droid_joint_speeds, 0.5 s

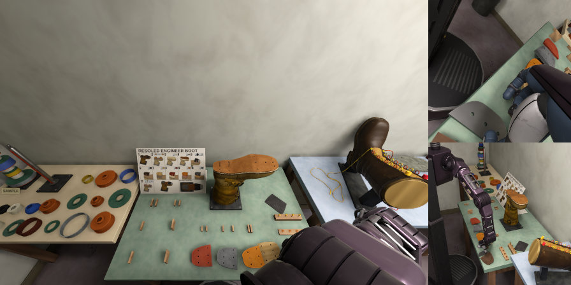R joints -21 66 -64 62 6 42 5, 50 -396 26, 0 0 -100, 34 94 0, 28, tips 13 11 92, 13 67 91, 5 37 62, -8 34 55, -18 33 50. Torso joints 773. Base. Camera 122 -46 823, 66 -38 -65, -50 -87 0

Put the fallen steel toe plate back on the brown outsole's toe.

[0.15, -0.22, -0.06, -0.40, -0.12, 0.17, 0.08, 0.64, 0.000, -0.003, -0.001, 0.000, 0.003, 0.000, 0.000, 0.000, 0.003, 0.000, 0.000, 0.000, 0.000, 0.000, 0.000, 0.000, 0.000, 0.000, 0.000]
